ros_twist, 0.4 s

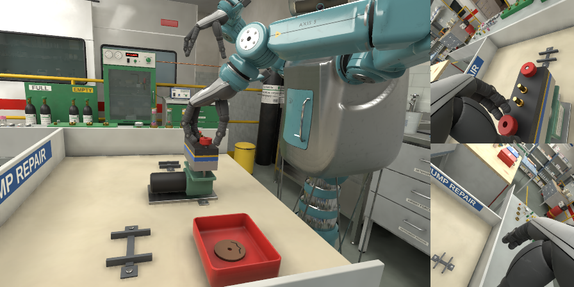R 465 -33 368, 0 0 -100, 100 0 0, 96, tips 15 -12 123, 21 106 124, 4 106 125. L 479 275 157, -1 0 -100, -88 48 1, 36, tips 15 -21 124, 24 -72 125, 6 -72 125. Base. Camera 535 834 284, -13 -96 -24, -99 12 6

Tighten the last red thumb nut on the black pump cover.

right_twist: {linear: {x: 0.000, y: 0.000, z: 0.000}, angular: {x: 0.00, y: 0.00, z: 0.00}}
right_gripper: {position: 0.096}
right_thumb: {thumb_x: 0.000, thumb_y: 0.000, thumb_z: 0.000}
right_index: {index_x: 0.000, index_y: 0.000, index_z: 0.000}
right_middle: {middle_x: 0.000, middle_y: 0.000, middle_z: 0.000}
left_twist: {linear: {x: 0.013, y: -0.015, z: 0.002}, angular: {x: -0.01, y: -0.01, z: 1.46}}
left_gripper: {position: 0.036}
left_thumb: {thumb_x: 0.000, thumb_y: 0.000, thumb_z: 0.000}
left_index: {index_x: 0.000, index_y: 0.000, index_z: 0.000}
left_middle: {middle_x: 0.000, middle_y: 0.000, middle_z: 0.000}
cmd_vel: {linear: {x: 0.000, y: 0.000}, angular: {z: 0.000}}
